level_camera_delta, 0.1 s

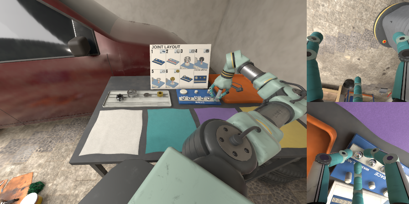R 393 454 546, 0 100 1, -100 0 -3, 27, tips 0 -21 147, 19 11 147, -19 11 146. L -489 319 -198, 0 100 0, 62 0 79, 142, tips 0 82 147, 71 -41 147, -71 -41 147. Base. Head -52 42. Camera 489, 0 67 74, 100 0 0

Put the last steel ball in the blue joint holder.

R500493500500500500510t500491500i507504500m493504501 L500500500500500500500 B500500500
